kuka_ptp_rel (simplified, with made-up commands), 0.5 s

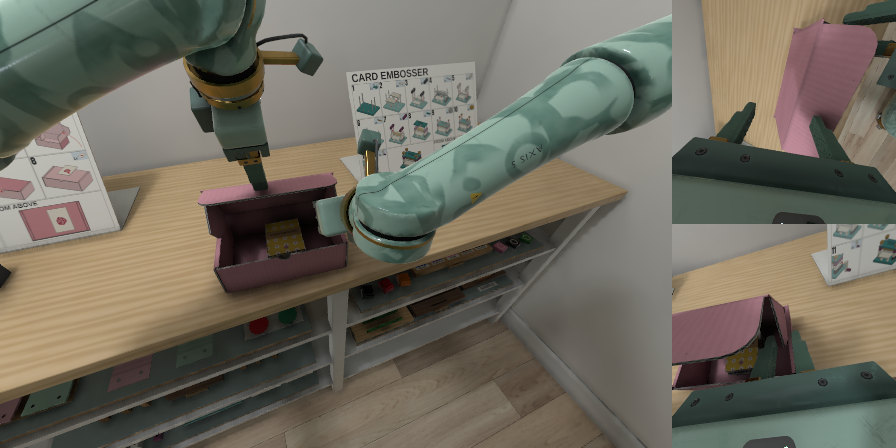R joints 139 32 -122 135 -162 90 86, 558 -123 134, 82 2 -58, 4 -100 2, 22. L joints 117 9 -71 89 120 -131 33, 586 -2 232, 46 -2 -89, -89 0 -46, 76. Torso joints 170. Base. Head -16 42. Camera 228 -23 407, 71 -20 -67, -28 -96 0

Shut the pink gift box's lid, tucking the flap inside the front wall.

R: PTP_REL {A1 6.21, A2 13.36, A3 4.53, A4 -1.82, A5 28.86, A6 -7.17, A7 -20.16}
R: GRIP(38.7)
L: PTP_REL {A1 -0.27, A2 -0.12, A3 0.06, A4 -0.40, A5 -0.09, A6 0.01, A7 -0.40}
